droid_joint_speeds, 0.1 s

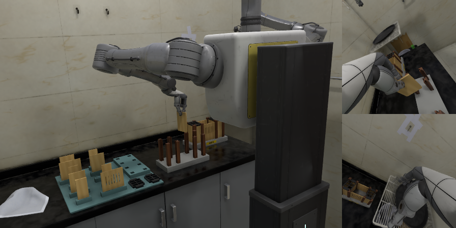R joints 58 88 -34 87 -99 76 -158, 634 -480 532, 0 0 -100, 99 -14 0, 104, tips 9 -10 133, 25 112 135, 7 113 135, -11 113 131. L joints 86 38 -95 104 78 -28 13, 607 -73 278, 1 -6 -100, -23 97 -6, 0, tips 18 -45 134, 18 -59 135, 7 -48 68, -11 -47 60. Torso joints 800. Base. Camera -608 692 647, 84 -48 -25, -51 -86 -5

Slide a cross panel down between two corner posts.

[0.01, 0.00, 0.00, 0.01, -0.01, 0.01, 0.01, 0.00, 0.000, 0.000, 0.000, 0.000, 0.000, 0.000, 0.000, 0.000, 0.000, 0.000, 0.000, 0.000, 0.04, -0.57, 0.29, -0.56, 0.91, -0.23, -1.07, 1.00, 0.000, 0.000, 0.000, 0.000, 0.000, 0.000, 0.000, 0.000, 0.000, 0.000, 0.000, 0.000, 0.000, 0.000, 0.000, 0.00]
